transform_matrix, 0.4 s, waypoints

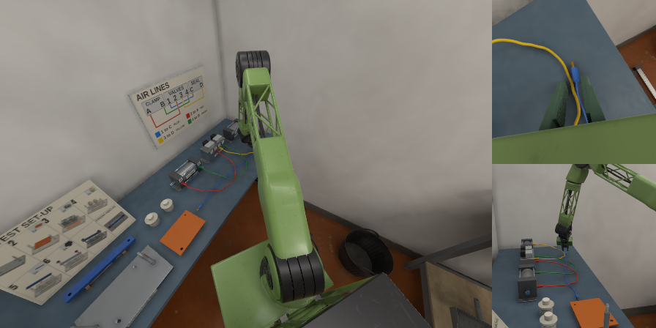R 871 -312 40, 22 -57 -80, -93 -36 1, 24. Base. Head -23 47. Camera 14 163 877, 63 -27 -73, -39 -92 0
matrix: 0.293 -0.931 0.217 0.871 -0.740 -0.365 -0.566 -0.312 0.606 0.005 -0.796 0.040; gripper: 0.024
base: 0.000 0.000 0.000
head: -0.403 0.815

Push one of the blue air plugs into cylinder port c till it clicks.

matrix: 0.294 -0.930 0.219 0.874 -0.738 -0.367 -0.566 -0.322 0.607 0.005 -0.795 0.040
